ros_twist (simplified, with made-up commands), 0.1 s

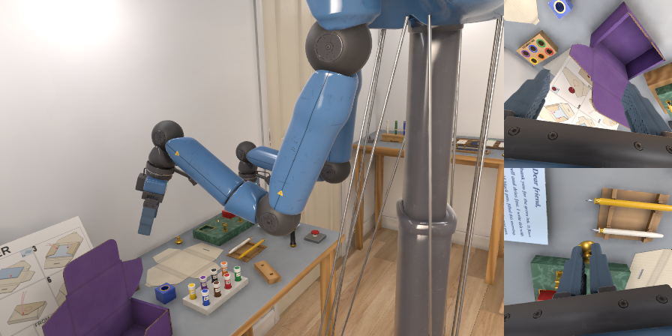R 402 -333 115, 0 1 -100, 13 99 1, 11. L 549 129 289, 32 10 -94, -30 95 0, 94. Base. Camera 63 971 697, 23 -93 -30, -97 -22 -7

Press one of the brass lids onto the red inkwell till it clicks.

right_twist: {linear: {x: 0.180, y: -0.196, z: 0.036}, angular: {x: 0.03, y: 0.02, z: -0.43}}
right_gripper: {position: 0.000}
left_twist: {linear: {x: 0.000, y: 0.000, z: 0.000}, angular: {x: 0.00, y: 0.00, z: 0.00}}
left_gripper: {position: 0.094}
cmd_vel: {linear: {x: 0.000, y: 0.000}, angular: {z: 0.00}}
